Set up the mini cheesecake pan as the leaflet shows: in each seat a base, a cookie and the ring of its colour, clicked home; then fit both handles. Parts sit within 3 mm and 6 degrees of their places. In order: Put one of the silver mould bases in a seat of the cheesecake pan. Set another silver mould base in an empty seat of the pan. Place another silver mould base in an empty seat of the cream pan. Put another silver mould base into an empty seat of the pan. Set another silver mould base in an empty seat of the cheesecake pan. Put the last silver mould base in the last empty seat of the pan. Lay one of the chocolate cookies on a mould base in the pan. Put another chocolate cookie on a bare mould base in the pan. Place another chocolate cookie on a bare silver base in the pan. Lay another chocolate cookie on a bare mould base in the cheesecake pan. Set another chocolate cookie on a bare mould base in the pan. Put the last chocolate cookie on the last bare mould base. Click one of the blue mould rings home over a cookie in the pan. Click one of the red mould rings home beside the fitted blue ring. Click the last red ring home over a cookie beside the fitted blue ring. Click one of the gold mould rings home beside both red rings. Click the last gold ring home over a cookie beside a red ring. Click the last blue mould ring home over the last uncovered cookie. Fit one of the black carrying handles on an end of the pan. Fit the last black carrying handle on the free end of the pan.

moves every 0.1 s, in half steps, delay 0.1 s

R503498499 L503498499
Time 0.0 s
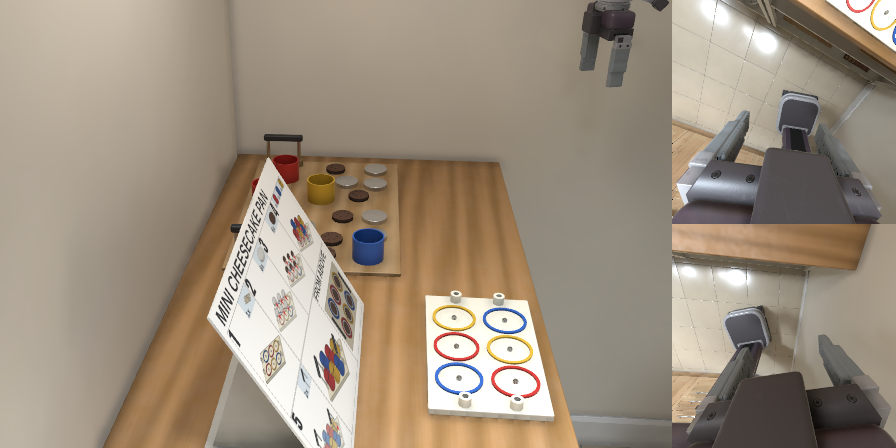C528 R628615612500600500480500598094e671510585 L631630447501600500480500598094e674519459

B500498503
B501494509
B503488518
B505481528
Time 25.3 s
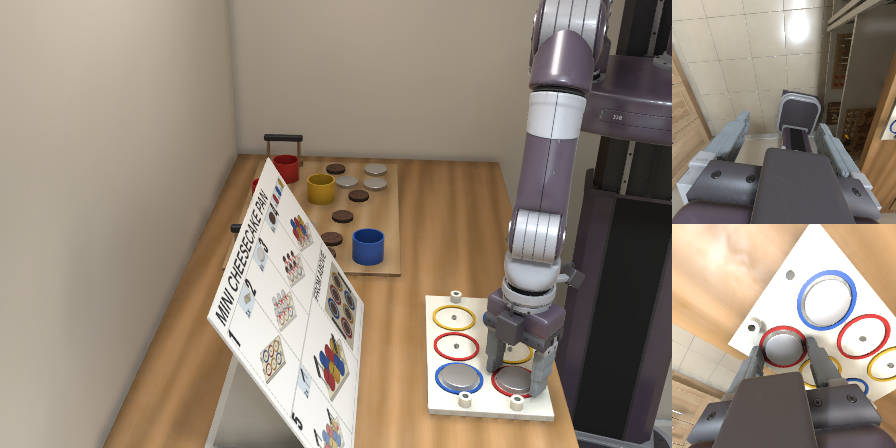C528 R564680467500600500430500572061e577566505 L666630457500600501405500532094e678519500

R501498503
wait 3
R501490503
R501478503
R496460507
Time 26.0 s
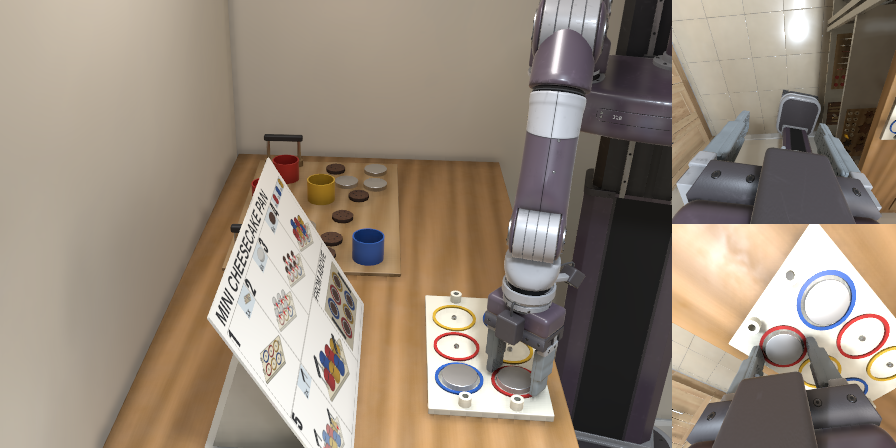C528 R564679467500600500430500572061e577565505 L666630457500600501405500532094e678519500

R489448517
R473446542
R456454567
R444472585
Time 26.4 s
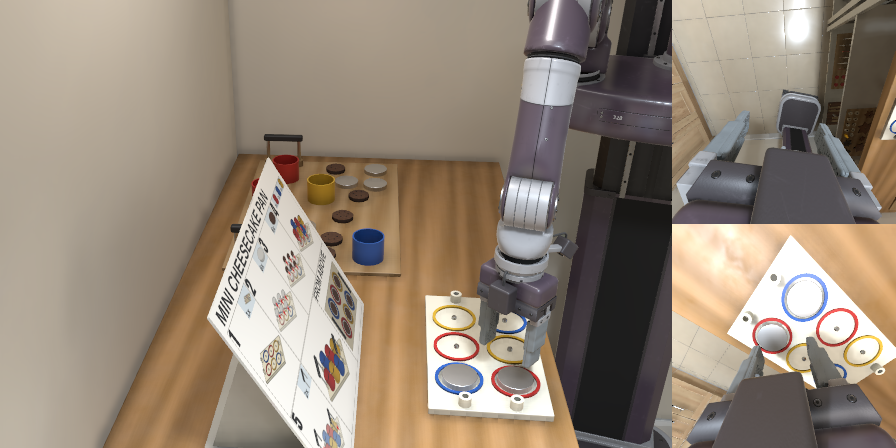C528 R560669472500600500430500572061e576556508 L667630457500600501405500532094e678519500

R440488592
R437496593
R438498591
R439500594
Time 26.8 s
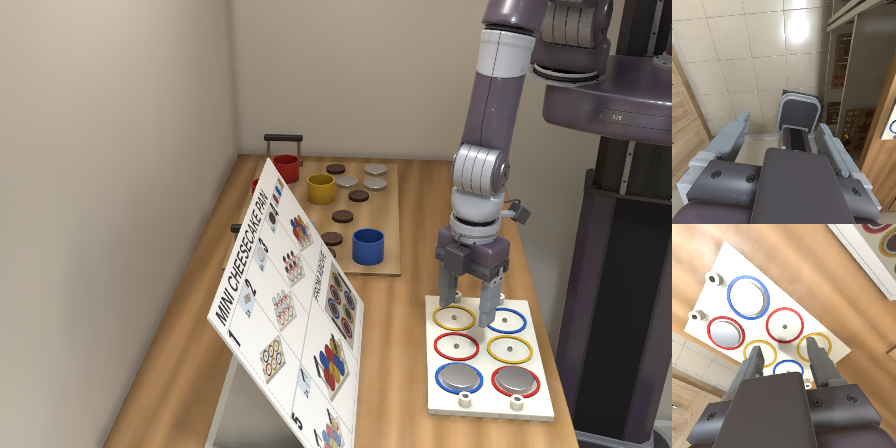C528 R547667491500600499430501572061e565548516 L666630457500600501405500532094e678519500

R439500594
R440500592
R440498592
R437498593
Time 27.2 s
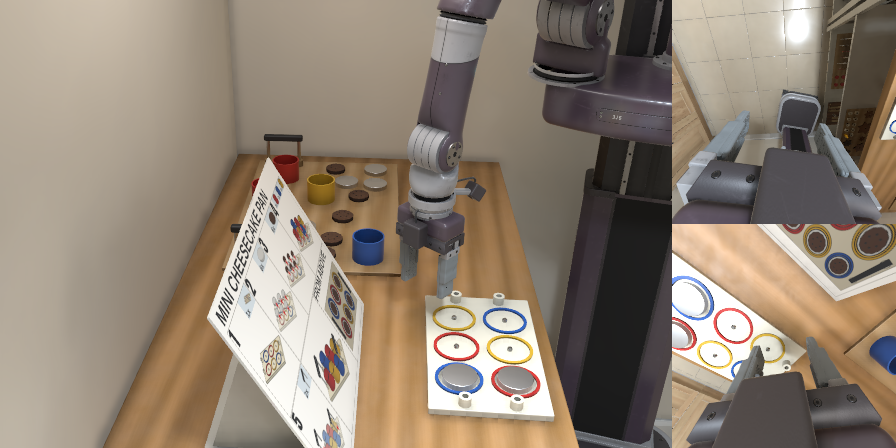C528 R534667510500600499430501572061e554545527 L666630457500600501405500532094e678519500

R439500594
R438500591
R437498593
R438498591
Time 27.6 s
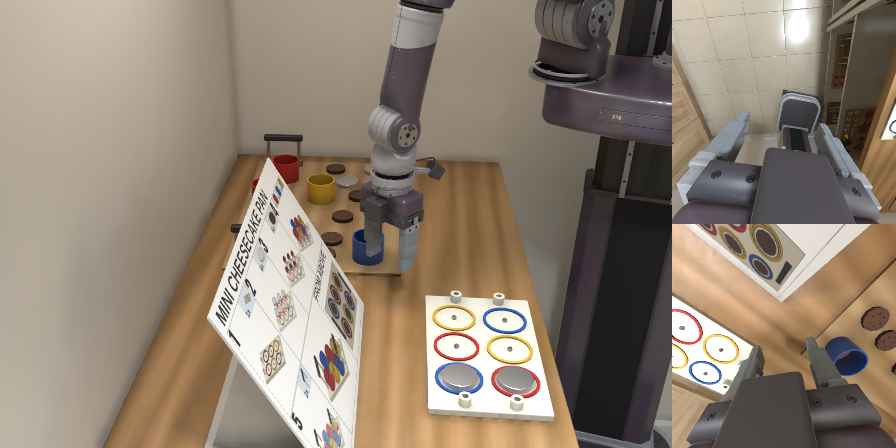C528 R521667529501600500430501572061e543544540 L666630457500600501405500532094e678519500

R439498594
R439500594
R438500591
R438498591
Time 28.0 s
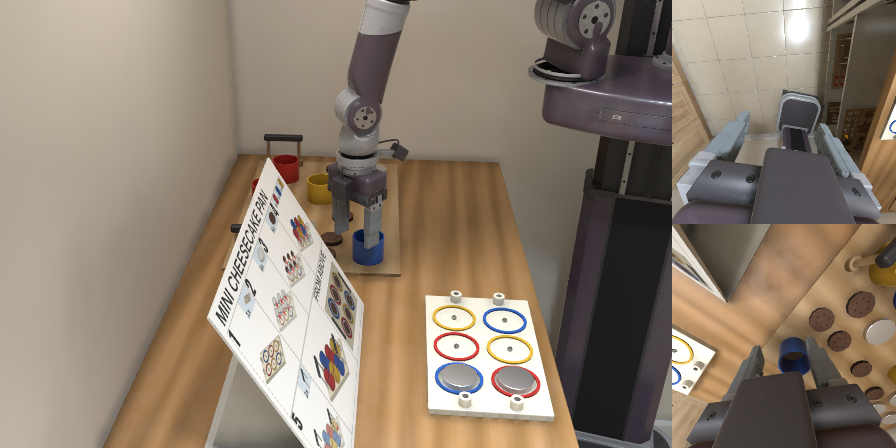C528 R508667549500600500430501572061e535545555 L666630457500600501405500532094e678519500

R438498591
R437498593
R440500592
R445502584
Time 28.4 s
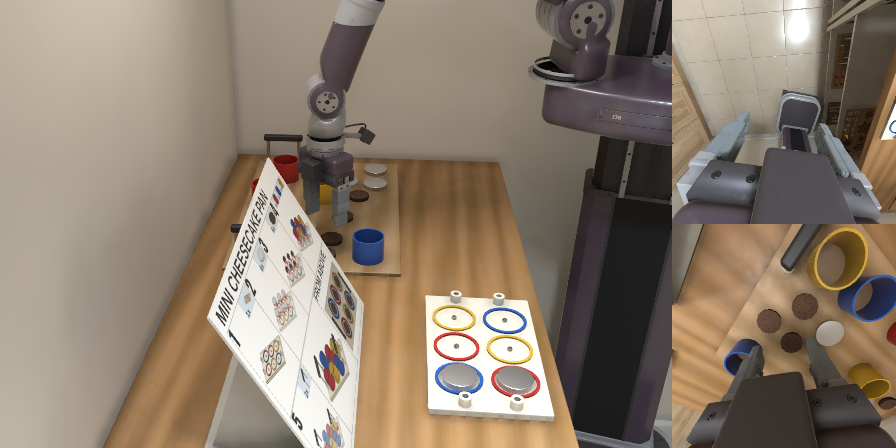C528 R495667568501600500430501572061e530549569 L666630457500600501405500532094e678519500

R452504574
R464506555
R479510536
R491508518
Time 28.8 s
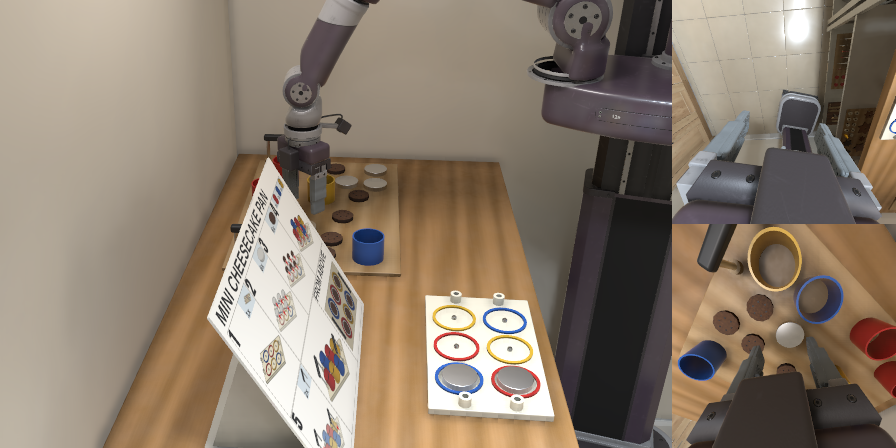C528 R485668581501600500430501572061e526554579 L666630457500600501405500532094e678519500

R497506508
hold
hold
hold
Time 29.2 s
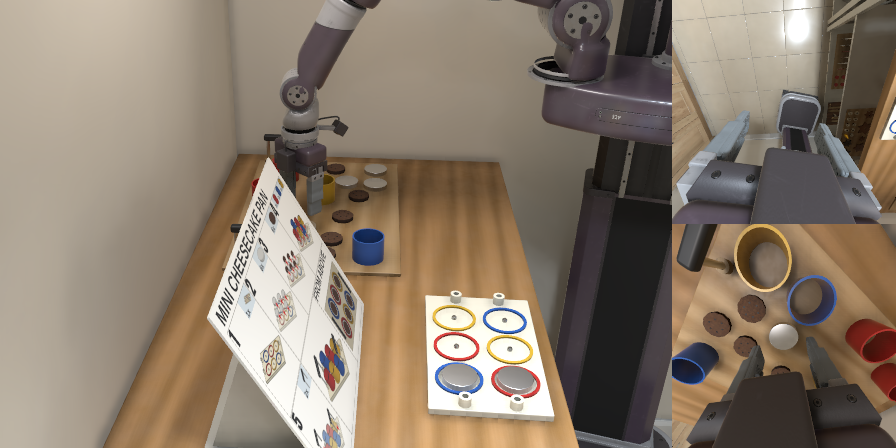C528 R484670583500600500430500572061e526556581 L666630457500600501405500532094e678519500

hold
hold
R503496499
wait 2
R504498501
hold
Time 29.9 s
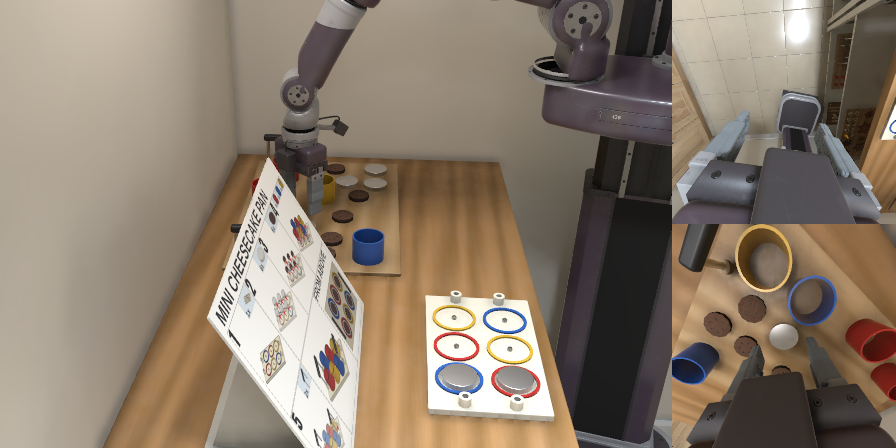C528 R484670582500600500430500572061e526556581 L666630457500600501405500532094e678519500

R503500502
R503516502
R505534503497500501500
R505542503
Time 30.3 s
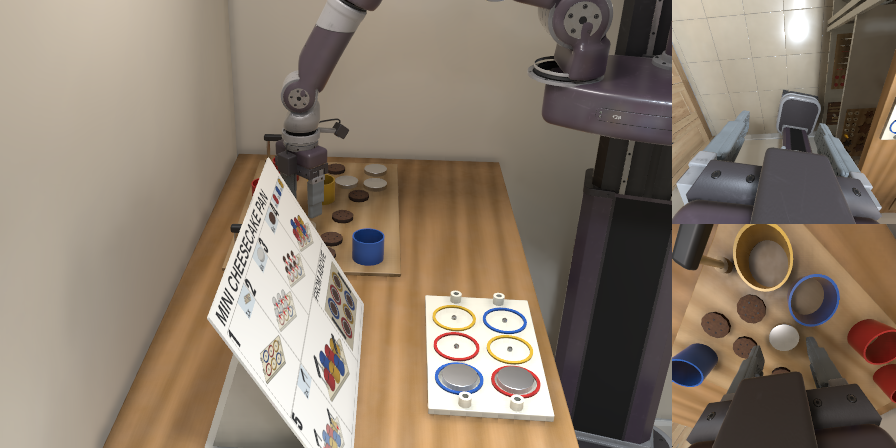C528 R485672583500600500430500572061e526557581 L666630457500600501405500532094e678519500

R503538502
R503528502
R502518501
R502510501
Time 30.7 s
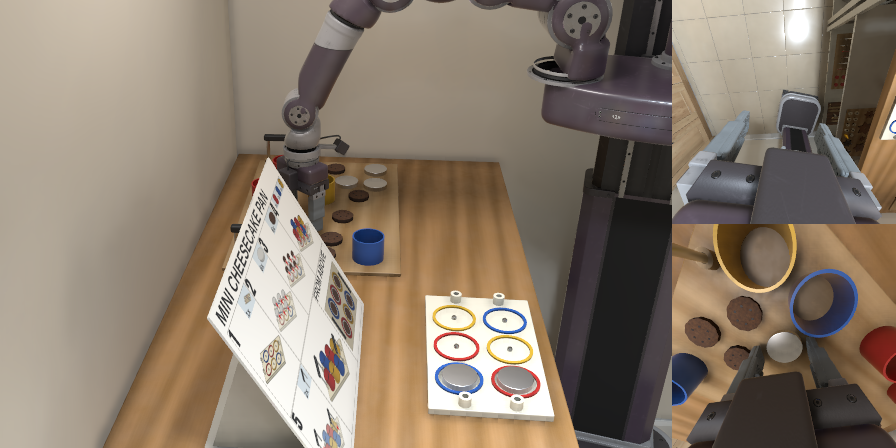C528 R485680583500600499430501572061e524564581 L666630457500600501405500532094e678519500

R504506501
hold
R502498501
hold
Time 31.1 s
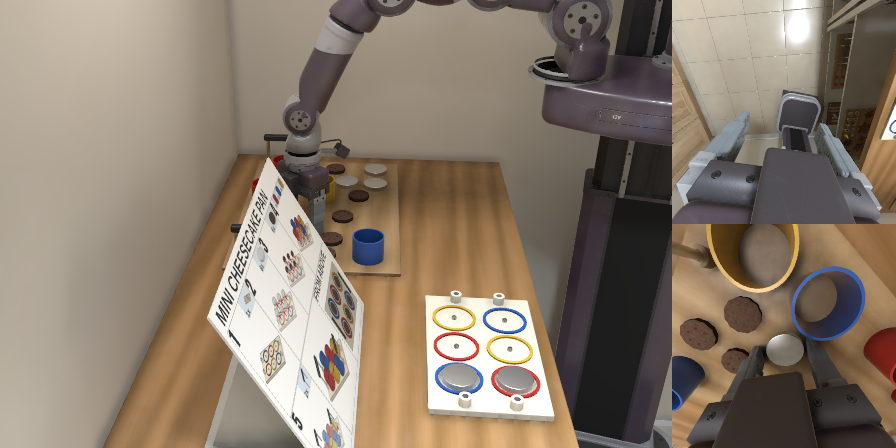C528 R485682583500600499430500572061e524566581 L666630457500600501405500532094e678519500

hold
R502498501500500500484
hold
hold
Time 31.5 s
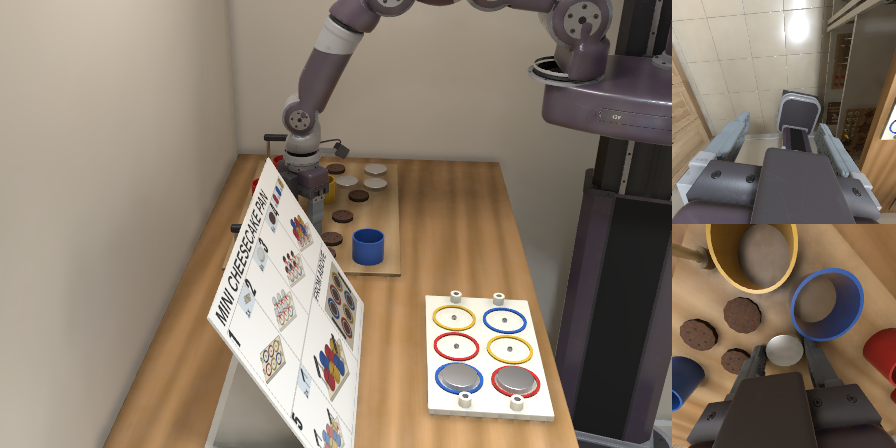C528 R485682583500600499430501572050e524566581 L666630457500600501405500532094e678519500

hold
hold
R503496502500500500493
R503496502500500500504
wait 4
R502486501
R503472499
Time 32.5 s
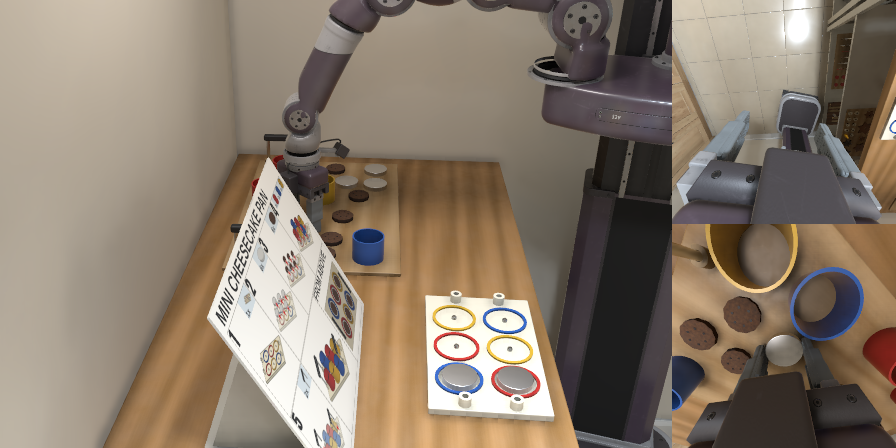C528 R485681583500600499430501572050e524566581 L666630457500600501405500532094e678519500

R505452496
R509438489
R524432470
R540436447
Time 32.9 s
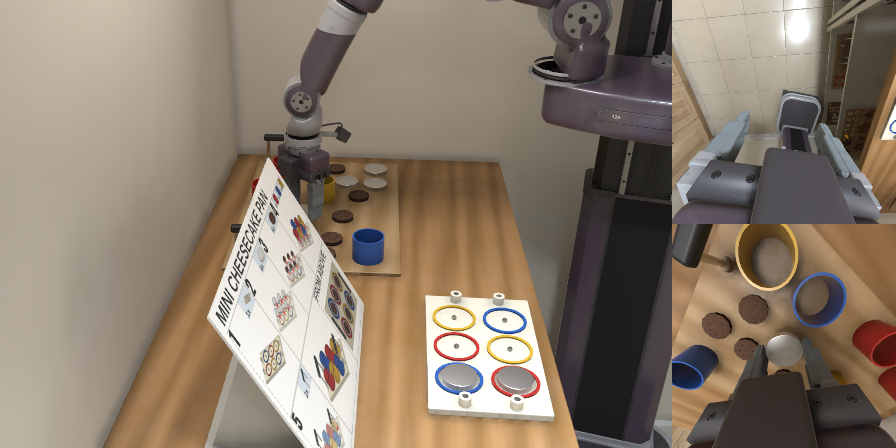C528 R486671581499600499430500572050e526558581 L666630457501600501405500532094e678519500

R550460428
R558486416
R562502409
R562506409
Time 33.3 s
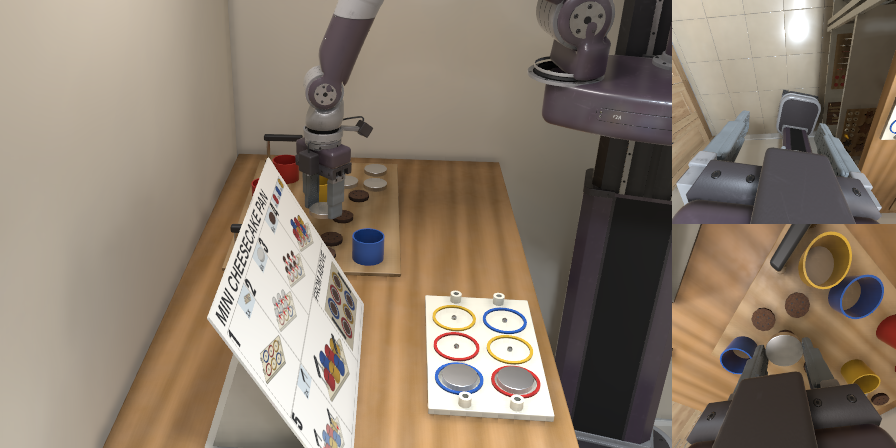C528 R496665565500600500430500572050e530547571 L666630457500600501405500532094e678519500

R563506412
R565506411
R562506409
R561508411
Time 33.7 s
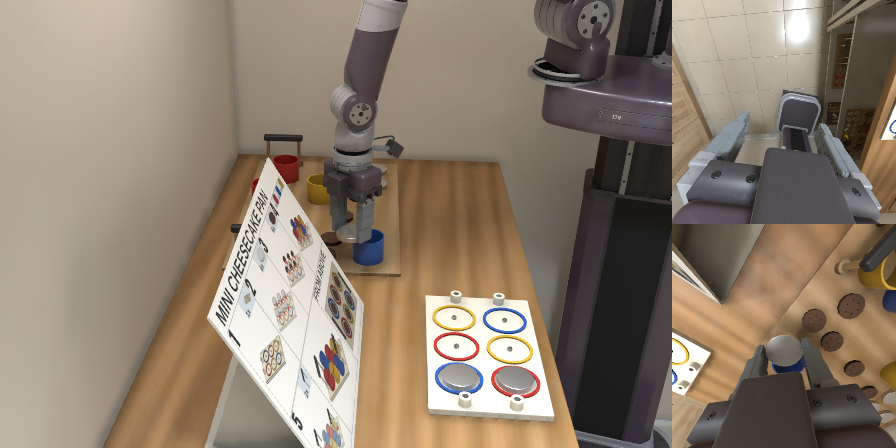C528 R509666546500600500430500572050e535545557 L666630457501600501405500532094e678519500

R561508411
R561506411
R562506409
R562506409
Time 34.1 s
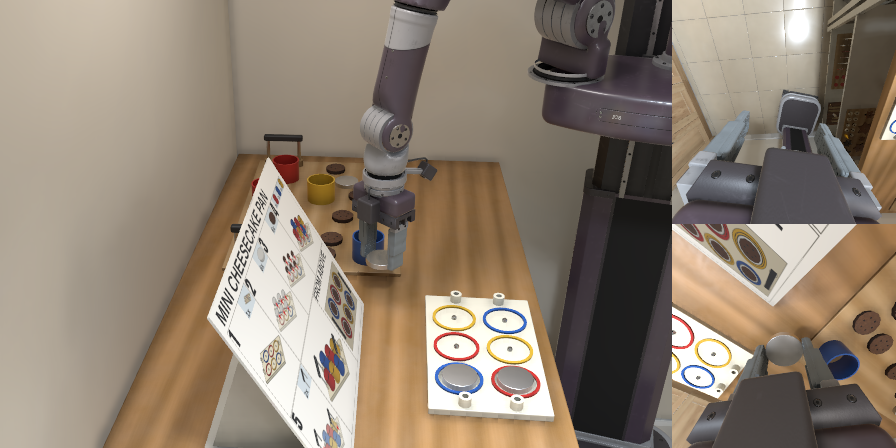C528 R521668527500600500430500572050e542546542 L666630457501600501405500532094e678519500

R562508409
R562508409
R561506411
R561508411
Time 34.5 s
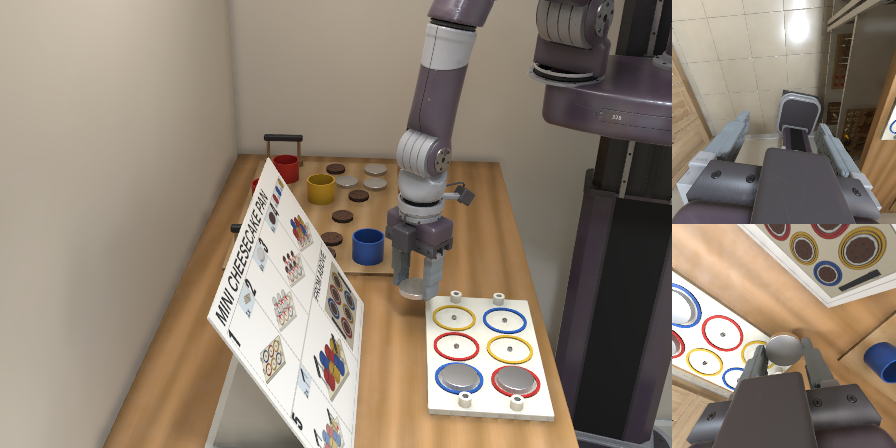C528 R533670507500600500430500572050e551548528 L666630457500600501405500532094e678519500

R558510416
R551514426
R539518444
R525522466
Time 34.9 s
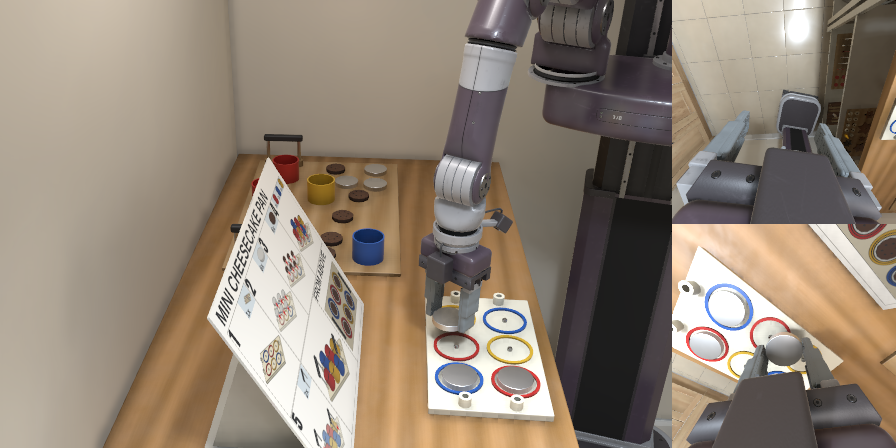C528 R544673490500600500430500572050e561552518 L666630457500600501405500532094e678519500

R513520484
R503514495
R500508500
hold
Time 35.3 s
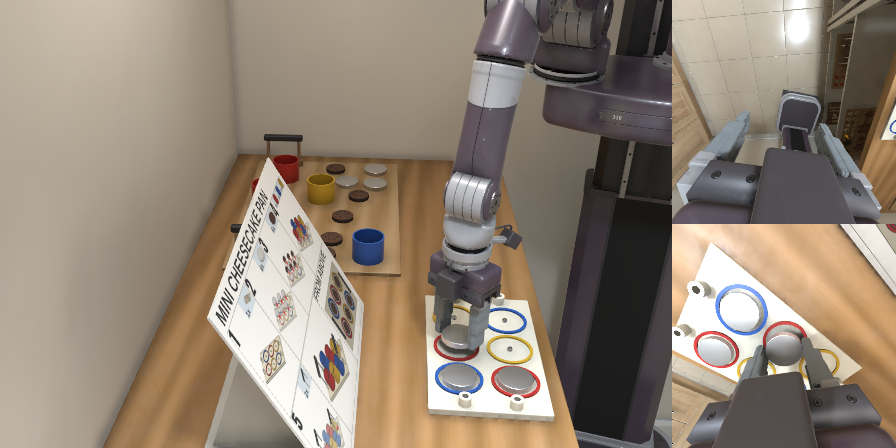C528 R546677487500600499430501572050e563557515 L666630457500600501405500532094e678519500

hold
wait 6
R502502504
R503508507
R499512504
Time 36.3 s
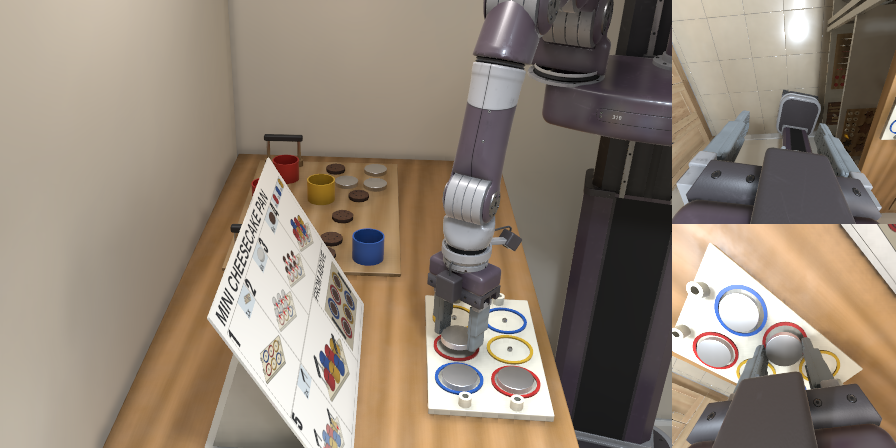C528 R547677487500600499430501572050e563558515 L666630457500600501405500532094e678519500

R496510499
R498506499
R502504501
R503502502
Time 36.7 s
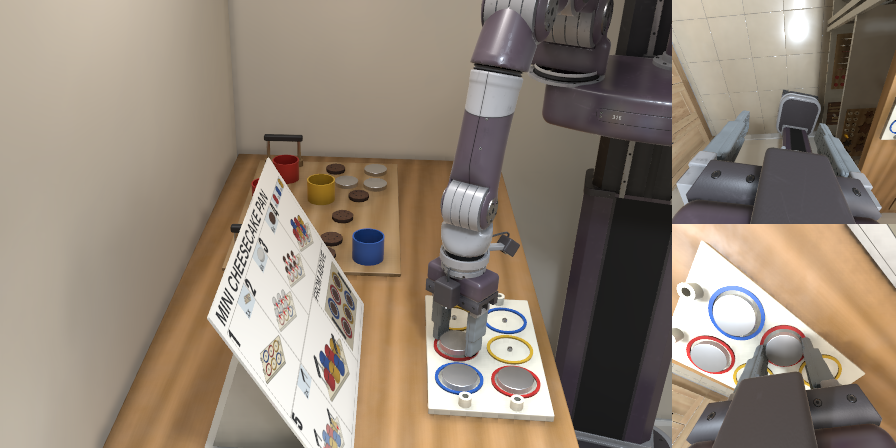C528 R546680487500600499430501572050e563560514 L666630457500600501405500532094e678519500

hold
hold
R501498503500500500511
hold
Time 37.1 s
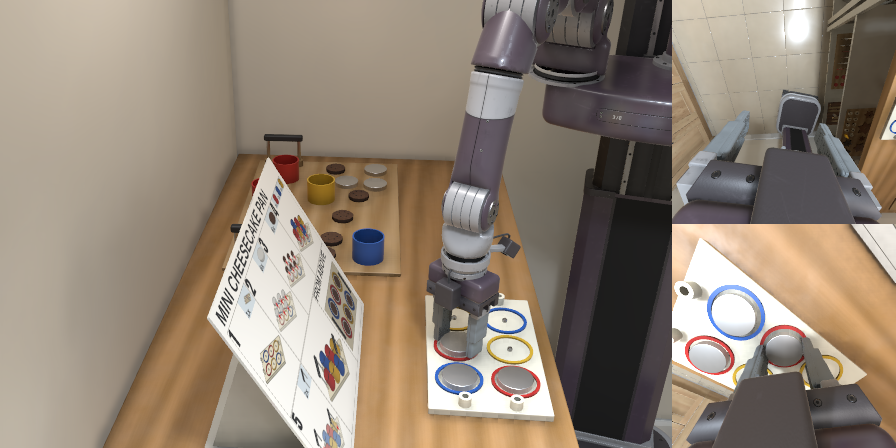C528 R546680487500600499430501572050e563560514 L666630457500600501405500532094e678519500

hold
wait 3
R502490501
R501478503
R500460512500502500500
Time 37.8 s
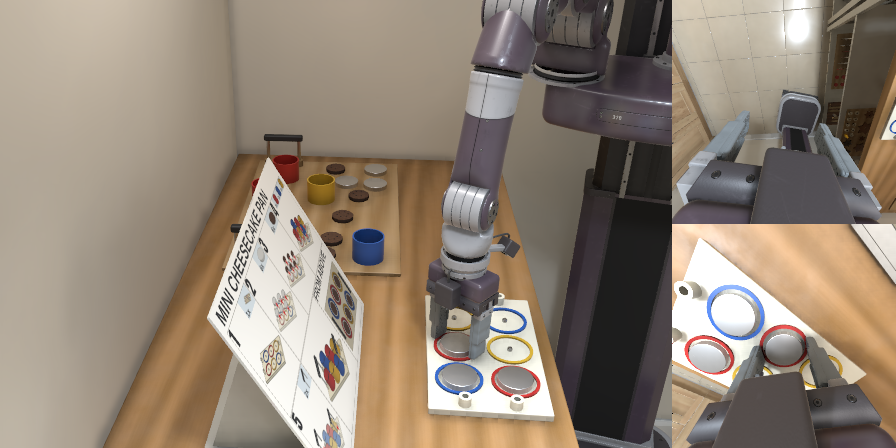C528 R546680487500600499430501572061e563560514 L666630457500600501405500532094e678519500

R497450527500504500500
R490454558500504500500
R487464589502504501500e473448535 Le499504497
R483480606502506501500e465462542
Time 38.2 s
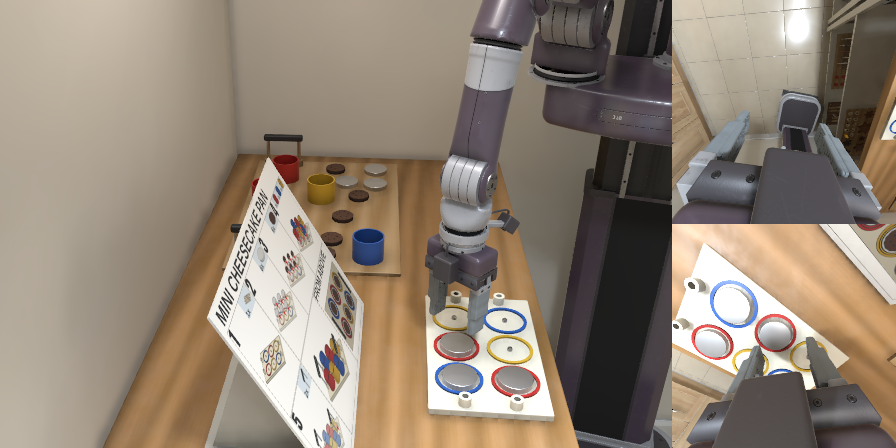C528 R545671493500600499432501573061e562550519 L666630457500600501405500532094e678519500

R481490612501506498500e462474551
R483496613501506498500e459486555
R483496613502506501500e457486558
R483496613502506501500
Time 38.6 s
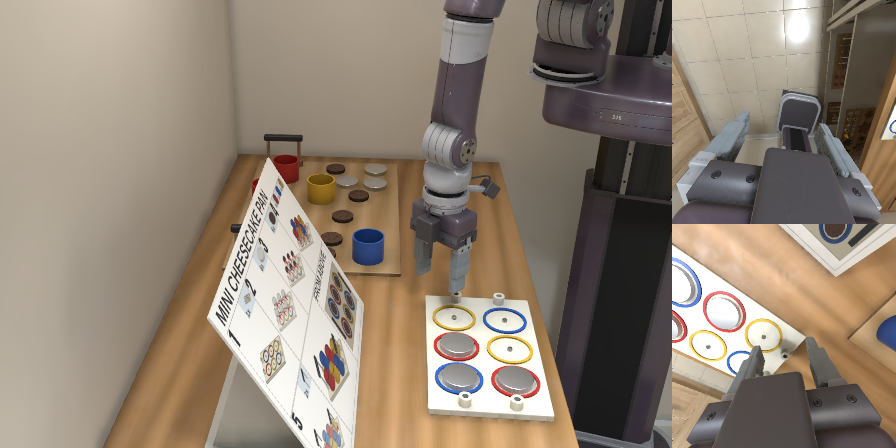C528 R541668516500600499435501576061e554543529 L666630457500600501405500532094e678519501

R483496613503506499500
R483496613501506498500e472496587 Le498500499
R483496613500506500500e486498598 Le498498499
R482496611500504500500e495500602 Le498498499
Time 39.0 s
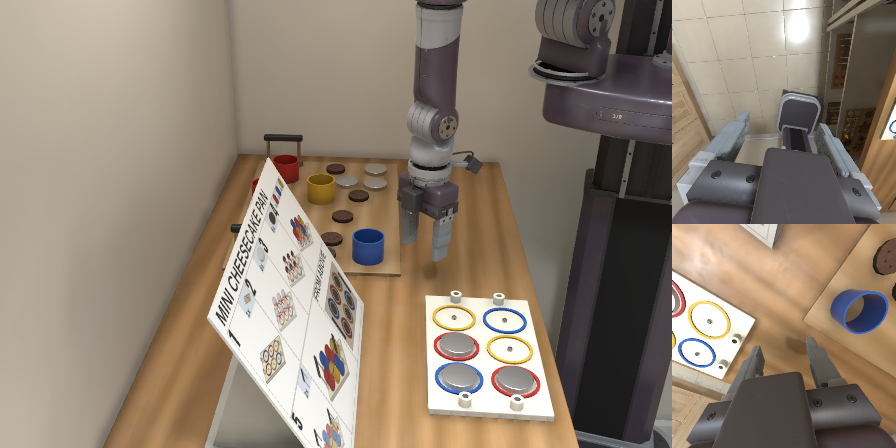C528 R538668540500600500438500579061e545541544 L666630457500600501405500532094e678519500

R481494609501504498500e498498602 Le499498497
R478494610501506498500e503498600 Le499498497
R478492610500506500500e506498600
R475492611500506500500e509498599 Le500498500
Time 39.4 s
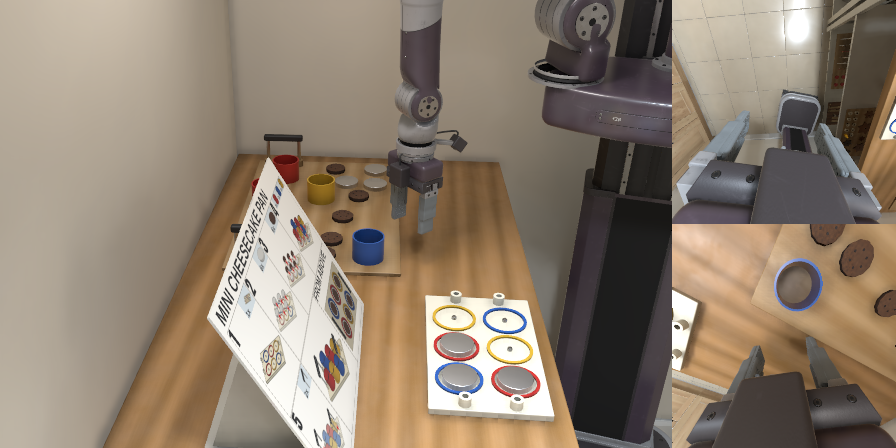C528 R534668564500600500441500581061e542541565 L666630457500600501405500532094e678519500

R477494612500506500500e511500596
R477494612500506500500e515502591 Le500498500
R479494613500506500500e508502589
R480494614500506500500
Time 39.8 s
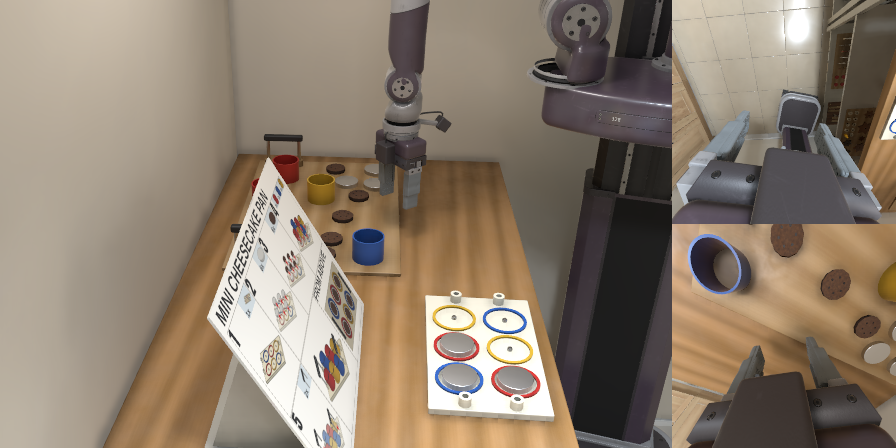C528 R530667587500600500444500583061e543541585 L666630457500600501405500532094e678519500

R483496613502506501500
R482498615502506501500
R483498613503506499500
R484500604503506499500
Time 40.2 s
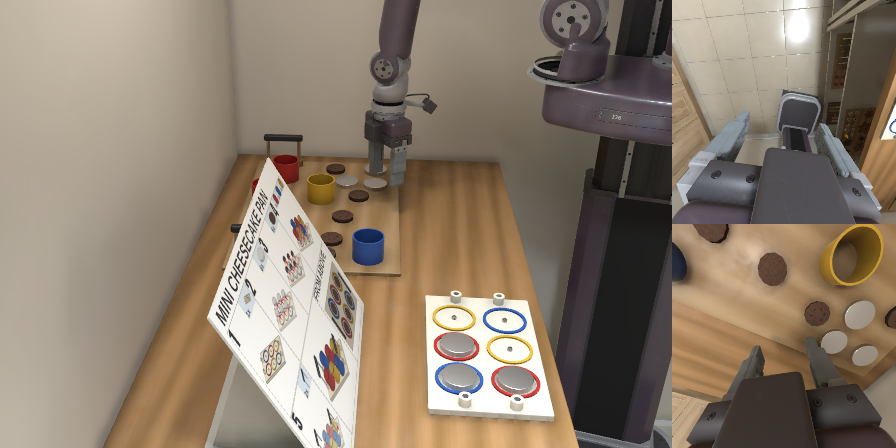C528 R526666610500600499448501585061e545542603 L666630457500600501405500532094e677518499

R486504591
R489512567502504501500
R494518542
R497514519
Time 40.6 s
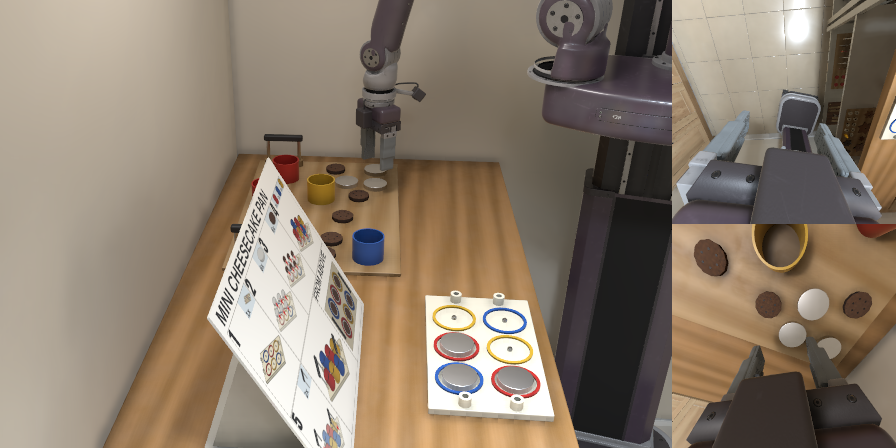C528 R523668629500600499451501587061e547547614 L666630457500600501405500532094e678518499

R501506506
R502502501
hold
hold
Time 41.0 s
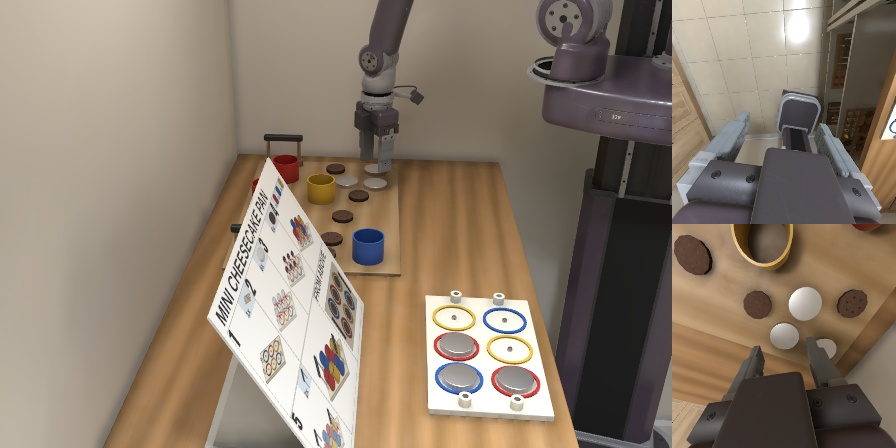C528 R522670632500600499451501587061e546549616 L666630457500600501405500532094e678518499

hold
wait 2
R501498498
hold
hold
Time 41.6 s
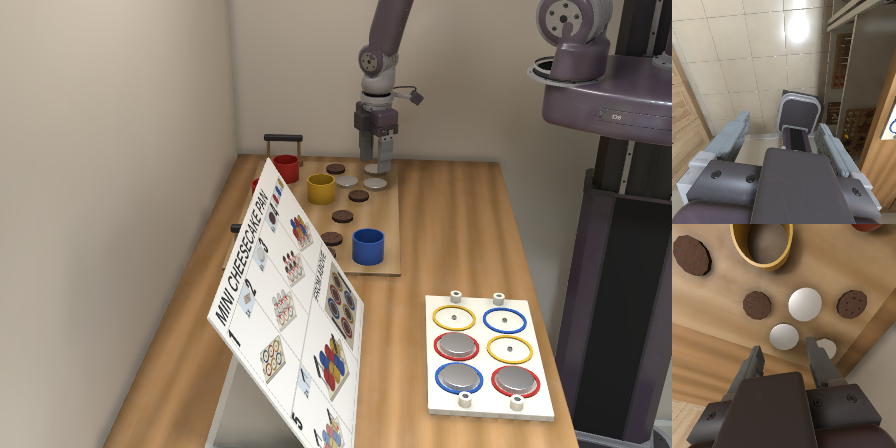C528 R522670631500600500451500587061e546549616 L666630457500600501405500532094e677518499

R503498499
hold
R503500499
R504516501
R506534502
R505542503
R503538502502500501500
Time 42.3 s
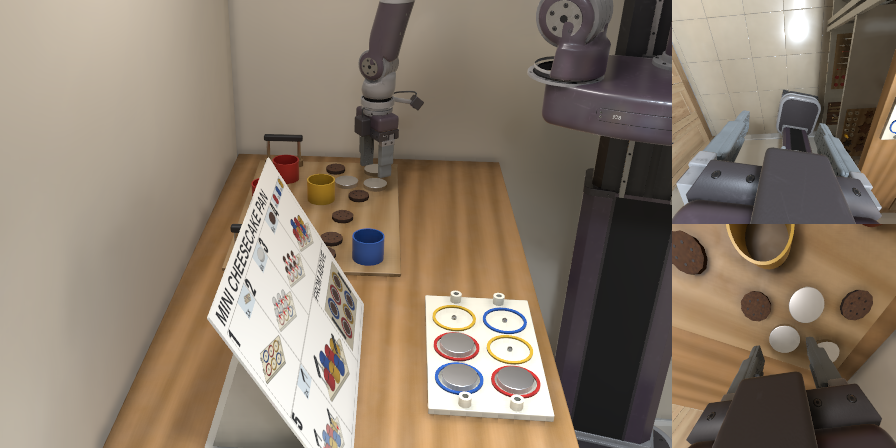C528 R523674631500600499451500587061e545552616 L666630457500600501405500532094e678518499

R503528499
R503518499
R503510499
R503506499
